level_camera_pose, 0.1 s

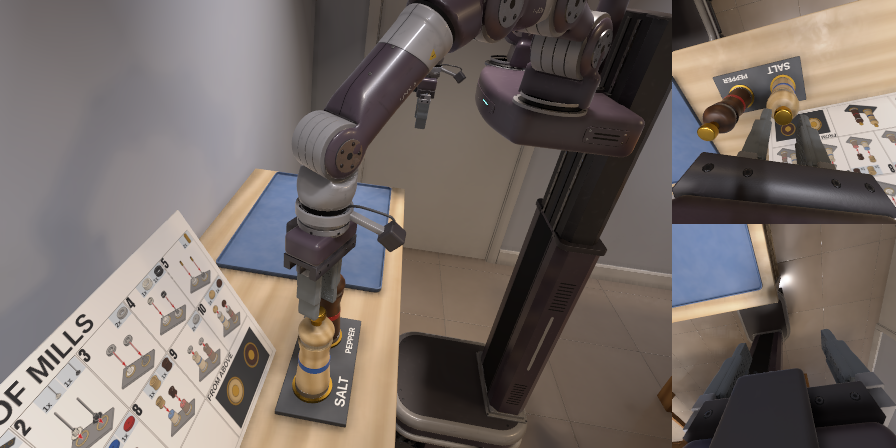R 275 367 1217, 0 100 0, 16 0 99, 94. L 5 393 439, 0 100 -1, -53 -1 -85, 33. Base. Camera 1431, 4 52 85, 100 -8 0
R569592554500600500516500599094 L501598360500600499447499415033 B500500500

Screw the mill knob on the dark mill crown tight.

L502598362501600500494500400037
